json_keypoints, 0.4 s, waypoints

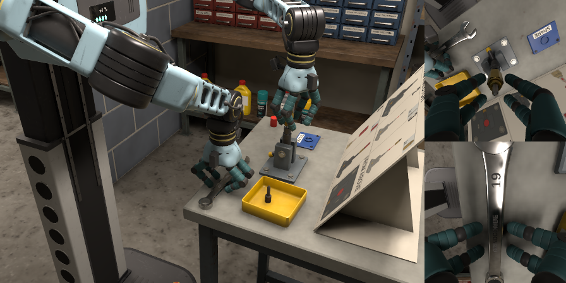R 366 13 -7, 0 0 -100, 100 -1 0, 29, tips 19 -23 109, 19 22 109, -19 23 109, -19 -23 109. L 492 139 144, 0 0 -100, 53 85 0, 27, tips 19 21 131, 19 -22 131, -19 -21 131, -19 22 131. Base. Camera 682 -688 575, -38 77 -51, 90 43 -1
{"right": {"points": [366.0, 13.2, 112.8, 341.6, 13.7, -7.2, 390.5, 13.1, -7.2], "thumb": [18.6, -23.0, 109.0], "index": [18.6, 22.1, 108.9], "middle": [-18.6, 22.8, 108.9], "ring": [-18.6, -22.9, 108.9]}, "left": {"points": [492.1, 139.4, 263.8, 504.6, 159.3, 143.8, 479.7, 119.5, 143.8], "thumb": [18.5, 21.5, 131.1], "index": [18.6, -21.7, 131.0], "middle": [-18.6, -21.4, 130.7], "ring": [-18.6, 21.9, 130.9]}, "base": [0.0, 0.0, 0.000]}

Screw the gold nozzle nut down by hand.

{"right": {"points": [365.9, 13.3, 112.6, 341.2, 13.8, -7.4, 390.6, 13.2, -7.4], "thumb": [18.6, -22.5, 109.6], "index": [18.6, 22.0, 109.0], "middle": [-18.6, 23.0, 109.0], "ring": [-18.6, -23.0, 108.9]}, "left": {"points": [495.7, 150.8, 262.9, 495.0, 174.0, 142.8, 496.0, 127.0, 143.0], "thumb": [18.5, 21.4, 131.1], "index": [18.6, -22.4, 131.0], "middle": [-18.6, -21.7, 130.8], "ring": [-18.6, 21.3, 130.9]}, "base": [0.1, -0.1, 0.000]}
